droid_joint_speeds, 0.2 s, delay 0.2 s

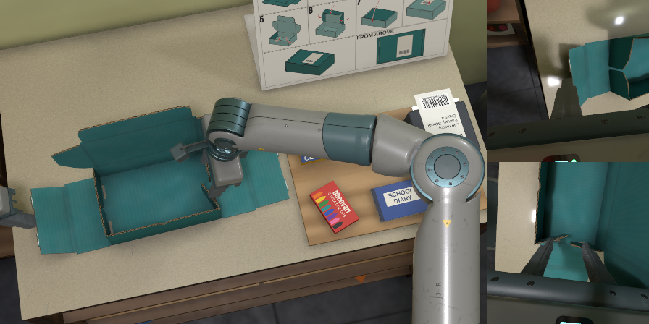R joints 103 21 -108 89 -73 68 -27, 648 -35 76, 1 18 -98, 100 0 1, 61. L joints 103 54 -114 88 -64 66 28, 645 334 50, 1 -34 -94, 2 -94 34, 0. Torso joints 585. Base. Camera 255 -6 1324, 31 -7 -95, -22 -97 0

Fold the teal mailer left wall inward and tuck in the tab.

[0.00, -0.01, 0.00, -0.01, 0.00, 0.00, 0.00, 0.52, -0.12, 0.01, 0.01, -0.02, 0.17, -0.14, -0.16, 1.00, -0.001, 0.000, 0.000, 0.00]
